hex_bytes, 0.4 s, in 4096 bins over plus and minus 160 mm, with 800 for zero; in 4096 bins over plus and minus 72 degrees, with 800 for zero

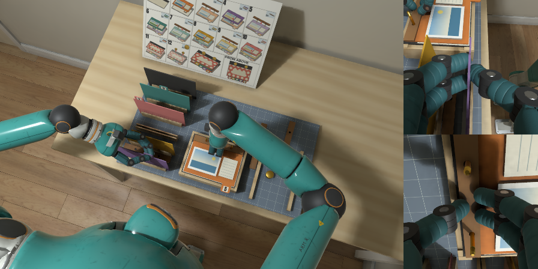R 50 962 276, 0 100 0, -30 0 -95, 4, tips 0 -10 144, 12 11 146, -12 11 146. L -158 892 222, 77 59 -24, -30 0 -95, 0, tips 0 5 145, 12 -8 147, -12 -8 146. Base. Camera 1839, 0 95 30, 100 0 0

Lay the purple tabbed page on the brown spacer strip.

7FF8017D9800800800E4E80079681680084C81080084A80F96B7F9766800800800FFF800800800800800800800800800800800800
